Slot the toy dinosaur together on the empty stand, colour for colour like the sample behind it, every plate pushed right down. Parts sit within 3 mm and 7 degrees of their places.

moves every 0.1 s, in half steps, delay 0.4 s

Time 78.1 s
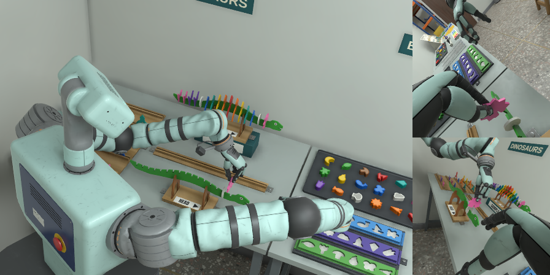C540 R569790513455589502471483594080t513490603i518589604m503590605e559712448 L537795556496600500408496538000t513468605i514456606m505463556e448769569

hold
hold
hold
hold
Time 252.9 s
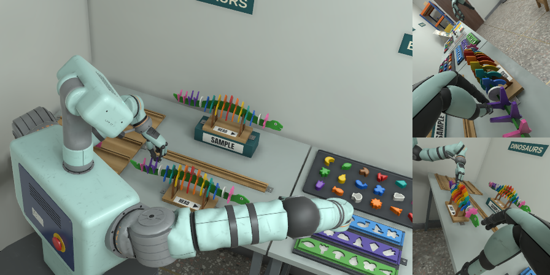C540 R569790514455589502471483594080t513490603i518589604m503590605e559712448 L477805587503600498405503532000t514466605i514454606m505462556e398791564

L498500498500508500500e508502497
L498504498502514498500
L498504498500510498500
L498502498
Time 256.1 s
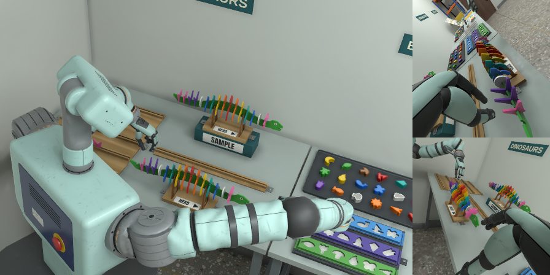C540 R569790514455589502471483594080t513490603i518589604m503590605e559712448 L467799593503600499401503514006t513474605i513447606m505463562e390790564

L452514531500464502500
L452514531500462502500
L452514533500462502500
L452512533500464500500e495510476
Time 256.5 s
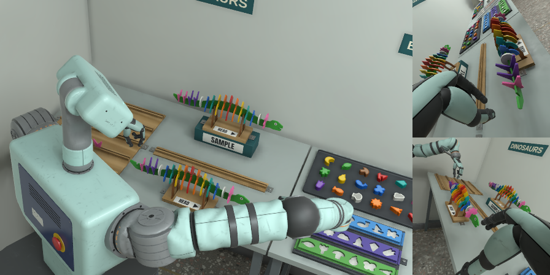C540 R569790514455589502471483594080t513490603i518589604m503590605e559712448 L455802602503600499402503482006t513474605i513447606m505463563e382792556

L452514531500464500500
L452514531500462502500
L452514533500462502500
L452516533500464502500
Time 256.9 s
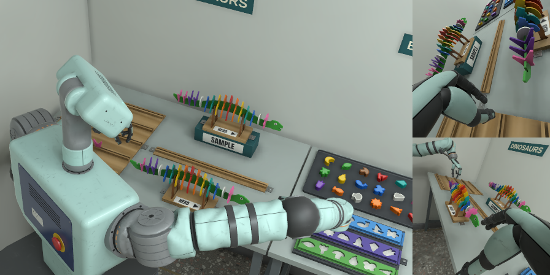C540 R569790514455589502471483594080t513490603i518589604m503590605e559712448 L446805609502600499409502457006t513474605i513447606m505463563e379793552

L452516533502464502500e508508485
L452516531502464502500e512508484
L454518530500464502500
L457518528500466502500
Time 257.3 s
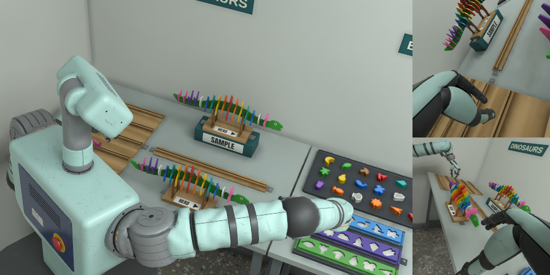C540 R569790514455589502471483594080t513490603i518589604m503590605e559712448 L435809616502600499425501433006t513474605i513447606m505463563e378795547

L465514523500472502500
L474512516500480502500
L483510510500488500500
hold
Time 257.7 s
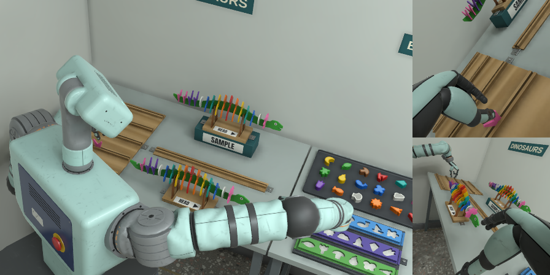C540 R569790514455589502471483594080t513490603i518589604m503590605e559712448 L424814623501600500447500415006t513474605i513447606m505463563e379796544

hold
hold
hold
hold
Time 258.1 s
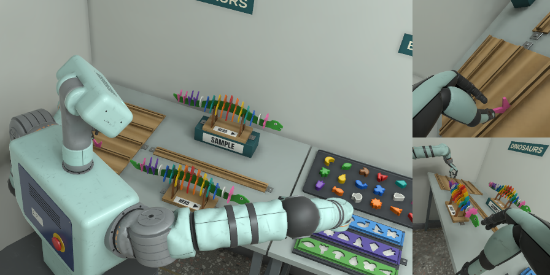C540 R569790514455589502471483594080t513490603i518589604m503590605e559712448 L418817628501600499461500408006t513474605i513447606m505463563e380797544

L498502500502500502500
L496510501t500497500i500503500
L498518498t500495499i501506499m500500499
L498522498t500497500i500503500m500500499
L498520498m499500500
L500514498m500500501
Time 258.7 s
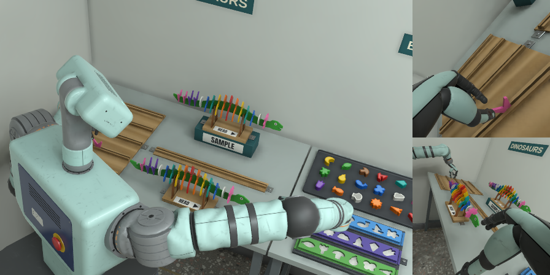C540 R569790514455589502471483594080t513490603i518589604m503590605e559712448 L418818628500600500461500408006t513474605i513447606m505463563e380797543

hold
L498500500
hold
Lt500494500i501507500
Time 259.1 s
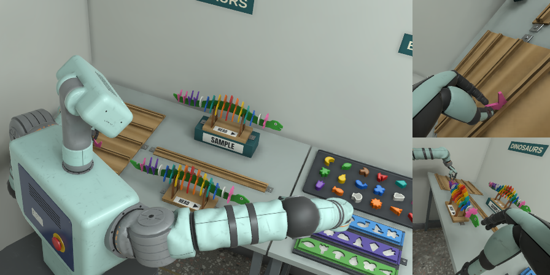C540 R569790514455589502471483594080t513490603i518589604m503590605e559712448 L418822628500600500461500408001t513471605i513451606m505463562e380797542

hold
L500496498t500494500i501507499
Lt500497499i500504499
Lt500494497i501507497m500500498
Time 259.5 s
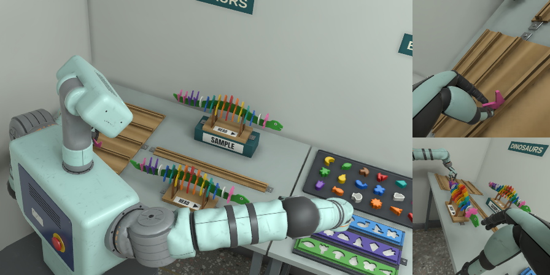C540 R569790514455589502471483594080t513490603i518589604m503590605e559712448 L418824628500600500461500408001t513471605i513450606m505463563e380797541

Lm500500497
Lt500492497i501508497
Li501507498m500500497
hold
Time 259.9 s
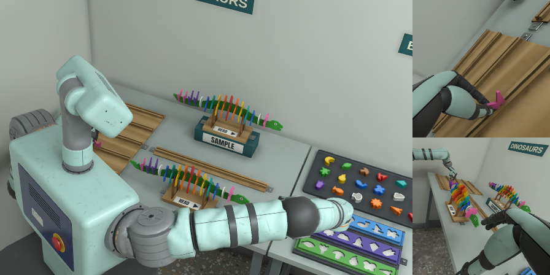C540 R569790514455589502471483594080t513490603i518589604m503590605e559712448 L418824628500600500461500408000t513468605i514454606m505463563e380797541

hold
Lt501493498m500500497
L498490498
L498478498
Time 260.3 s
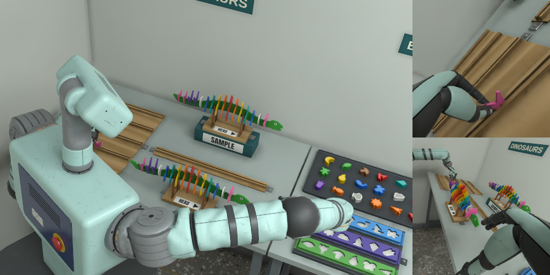C540 R569790514455589502471483594080t513490603i518589604m503590605e559712448 L418824628500600500461500408000t513467604i514455606m505463560e380797541

L502470498500502500500
L507468493500508500500
L514468484500516500500
L523468477500526500500
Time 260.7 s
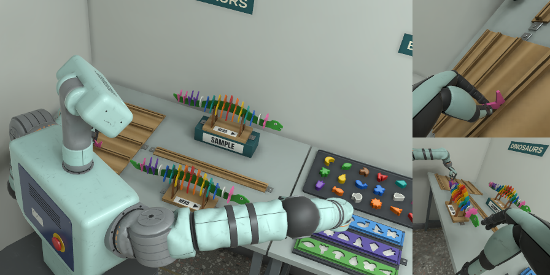C540 R569790514455589502471483594080t513490603i518589604m503590605e559712448 L418823628500600500461500408000t513467605i514455606m505463557e380797542

L531468474500532500500
L533470471500534500500e494494513
L532472469500536498500e494494513
L534474469498536498500e492492517
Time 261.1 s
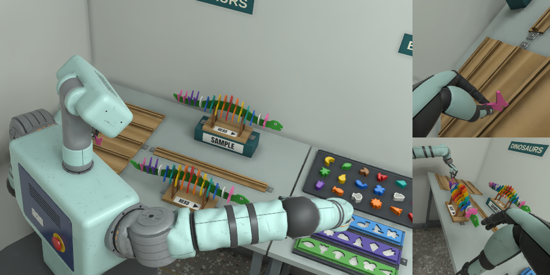C540 R569790514455589502471483594080t513490603i518589604m503590605e559712448 L421816626500600501453500412000t513467605i514455606m505463556e378796544

L534476471498536498500e492490519
L533476471500536498500e495488521
L532478469500536500500e495490521
L532478469500536500500e497490525
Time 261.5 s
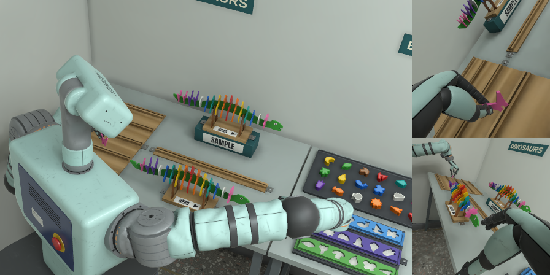C540 R569790514455589502471483594080t513490603i518589604m503590605e559712448 L427811620500600501434501425000t513467605i514455606m505463556e377795546

L533480471498536498500e501490524
L534480471498536498500
L534482471500536498500
L532484469500536498500
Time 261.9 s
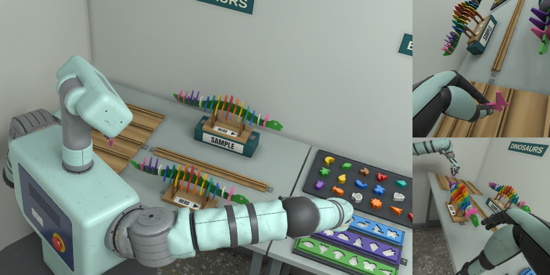C540 R569790514455589502471483594080t513490603i518589604m503590605e559712448 L435806614500600501416501446000t513467605i514455606m505463556e375793550

L532484469500536498500
L533484471498536498500e516492528
L533486471498536500500
L534488469500536500500
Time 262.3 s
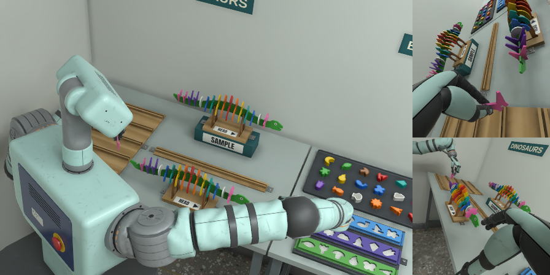C540 R569790514455589502471483594080t513490603i518589604m503590605e559712448 L443802608501600500404501472000t513467605i514455606m505463556e375790555

L534490469500536498500
L533492471500536498500
L531498472500532500500e528498516
L529504474498530500500
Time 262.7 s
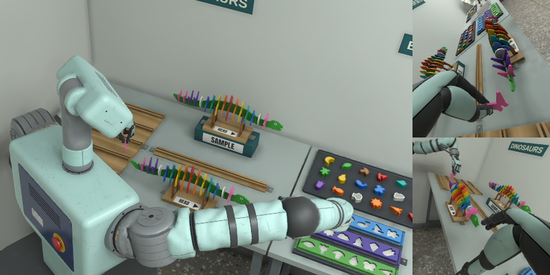C540 R569790514455589502471483594080t513490603i518589604m503590605e559712448 L450799601501600499400501499000t513467605i514455606m505463556e378788561

L522510481498524498500
L511514489500514498500
L503512494
L499504496
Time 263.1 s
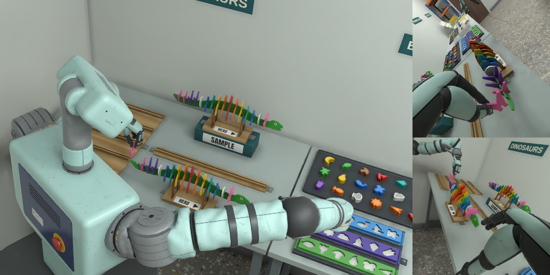C540 R569790514455589502471483594080t513490603i518589604m503590605e559712448 L458798595501600500403501526000t513467605i514455606m505463556e382786566

hold
hold
hold
hold
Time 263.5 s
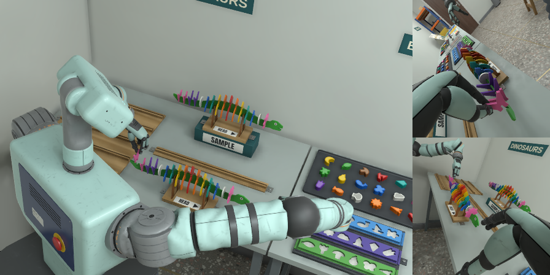C540 R569790514455589502471483594080t513490603i518589604m503590605e559712448 L462802592501600499407502538000t513467605i514455606m505463556e385787567

L498502500497498494500
L498506500495496491500
L498510500497496494500
L498514498
L498514498
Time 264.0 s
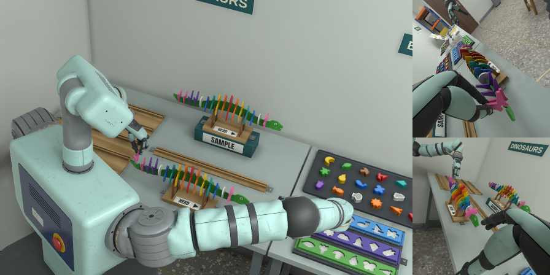C540 R569790514455589502471483594080t513490603i518589604m503590605e559712448 L462802592502600498407503537000t513467605i514455606m505463556e385787566

L500512498
L500508500
L498504500e509506493
hold
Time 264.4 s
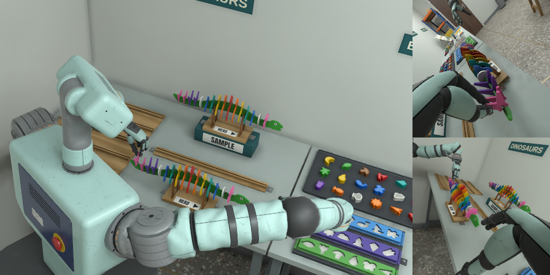C540 R569790514455589502471483594080t513490603i518589604m503590605e559712448 L461806592506600496407507535000t513467605i514455606m505463556e385790563

hold
hold
hold
hold
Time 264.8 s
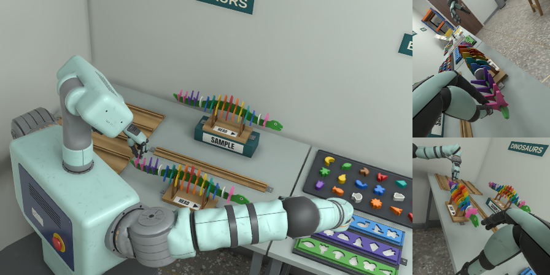C540 R569790514455589502471483594080t513490603i518589604m503590605e559712448 L462807592506600496407507535000t513467605i514455606m505463556e386790561

L498500498500500498500
L497502496
L497502496
L498502498
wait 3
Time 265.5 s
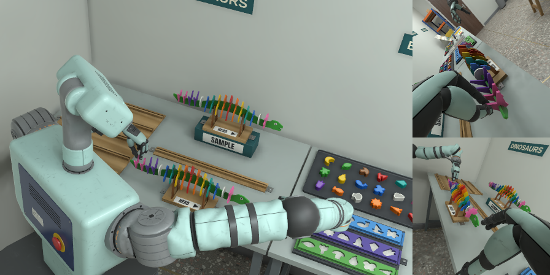C540 R569790514455589502471483594080t513490603i518589604m503590605e559712448 L462808592506600496407507535000t513467605i514455606m505463556e386791560

Lt501496499i501504499
Lt500499500i500501500
Lt500501500i500499500
Lt500502500i500499500
Lt500502500i500498500
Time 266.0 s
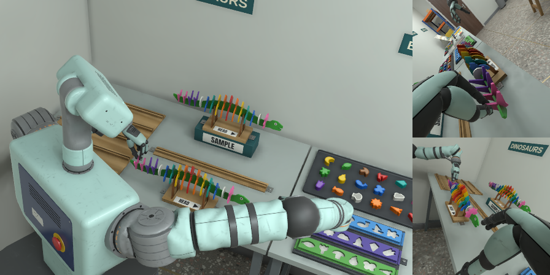C540 R569790514455589502471483594080t513490603i518589604m503590605e559712448 L461808592506600496407507535000t513467605i514455606m505463556e386791560

Lt500502500i499495500
Lt500504499i499491499m500500502
Li498490498m500500504
Lt500501500i499495499m500500505
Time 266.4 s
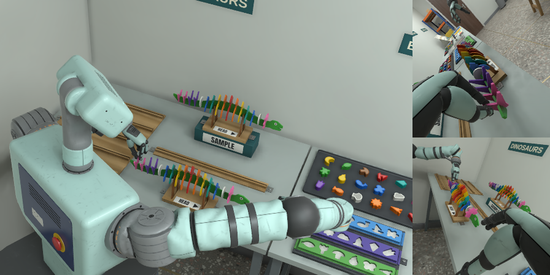C540 R569790514455589502471483594080t513490603i518589604m503590605e559712448 L461808592506600496407507535000t513469605i514455606m505463556e386791560

Li500499500m500500504
L500488498m500500502
L500474498t500499500m500500502
L498464498
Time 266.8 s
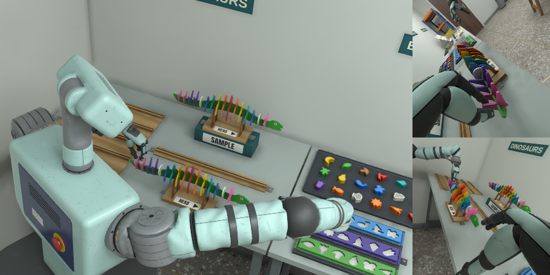C540 R569790514455589502471483594080t513490603i518589604m503590605e559712448 L461808592506600496407507535003t513473604i513450605m505463558e386791560

L498460498
L490460503
L477460509500500502500e485480524
L462458515501500504500e475474526
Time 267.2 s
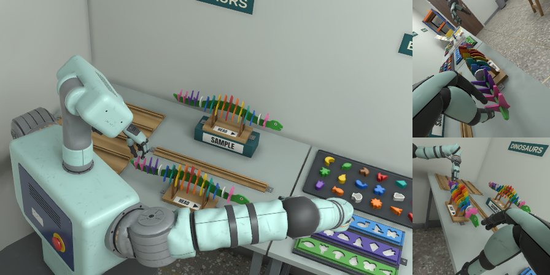C540 R569790514455589502471483594080t513490603i518589604m503590605e559712448 L462806592506600496407507535004t513472605i513449605m505464562e386790562

L448454521503500506500e461462527
L441456524503500506500t500505500i499495500e457458524
L444464522503500506500t500511500i499489500e462464519
L458478516t500516500i499484500
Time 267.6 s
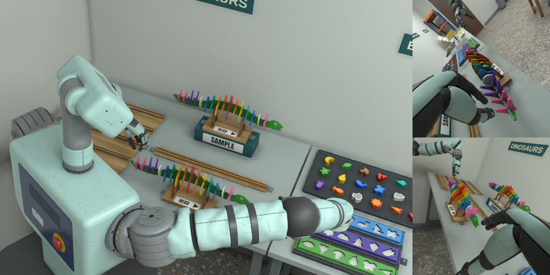C540 R569790514455589502471483594080t513490603i518589604m503590605e559712448 L459797593506600497407506535003t513472605i513449605m505464562e383786567

L473492512501500504500t500518500i500482500
L485500506t500519500i500482500
Lt500519500i500482500
Lt500519498i500483498
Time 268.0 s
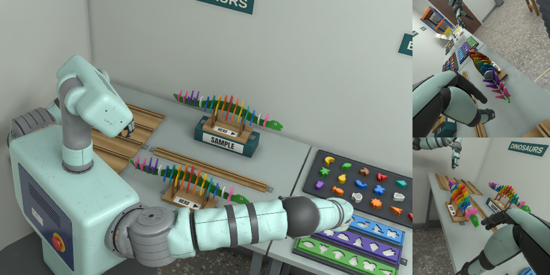C540 R568790514455589502471483594080t513490603i518589604m503590605e559712448 L446788599501600499406502535013t512478605i512443606m505463563e372777572

hold
L498496498i501495498
hold
hold
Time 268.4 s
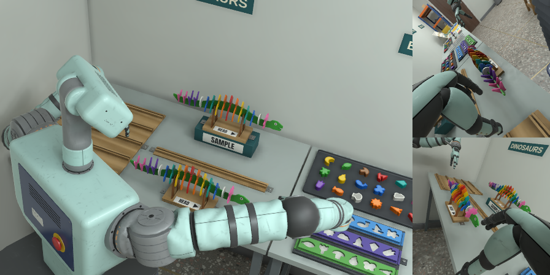C540 R569790514455589502471483594080t513490603i518589604m503590605e559712448 L443788600500600499406500535042t512498605i512422606m505463563e371776572

hold
hold
hold
hold
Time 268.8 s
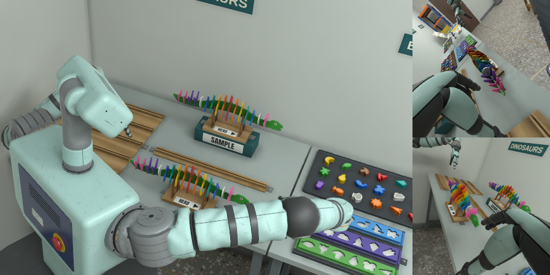C540 R569790514455589502471483594080t513490603i518589604m503590605e559712448 L443788600500600499406500535059t512510603i513415605m505463563e371776572

hold
hold
hold
hold
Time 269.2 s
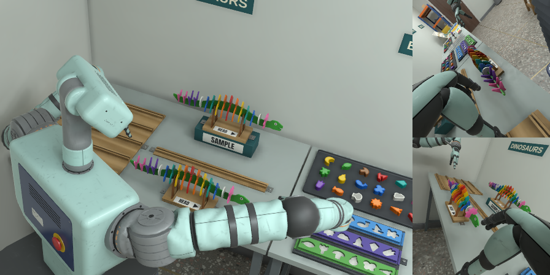C540 R569790514455589502471483594080t513490603i518589604m503590605e559712448 L443788600500600499406500535059t512511603i513415605m505463563e371776572

hold
hold
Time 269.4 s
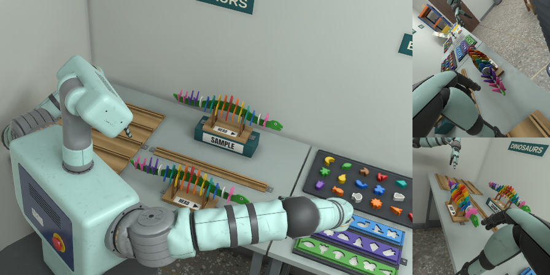C540 R569790514455589502471483594080t513490603i518589604m503590605e559712448 L443788600500600499406500535059t512511603i513415605m505463563e371776572

hold
hold
hold
hold
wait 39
done
